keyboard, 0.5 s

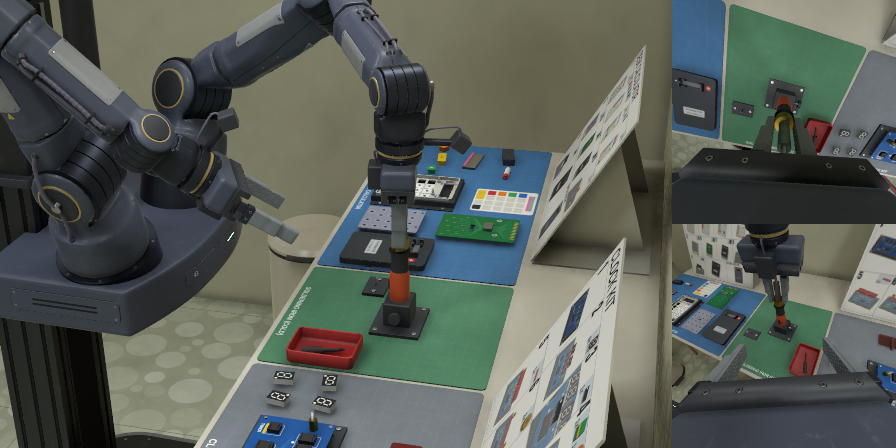R -94 667 1433, 79 59 16, 20 0 -98, 110. L 76 722 1478, 0 100 0, -10 0 -99, 26. Base. Camera 1675, -1 43 90, 100 2 0

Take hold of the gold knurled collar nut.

L> e20 z15
